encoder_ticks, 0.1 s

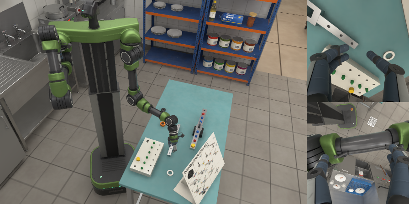R joints -4 81 128 -3 111 2, 253 -202 1658, 0 0 -100, 100 0 0, 126, tips 0 -75 146, 12 74 147, -12 74 147. L joints 42 -3 96 26 -61 137, 420 470 961, 0 1 -100, 100 10 0, 38, tips 0 28 145, 12 -27 147, -12 -27 146. Torso joints 844. Base. Camera 1488 93 2451, -72 15 -68, 17 98 3
1998,2971,3509,2014,3305,2075,126,0,-75,146,12,74,147,-12,74,147,2524,2011,3135,2338,1359,3608,38,0,28,145,12,-27,147,-12,-27,146,844,0,0,2048

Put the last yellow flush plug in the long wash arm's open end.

1999,2971,3509,2014,3306,2074,126,0,-75,146,12,74,147,-12,74,147,2418,1945,3194,2335,1373,3628,37,0,28,145,12,-27,147,-12,-27,146,844,0,0,2048
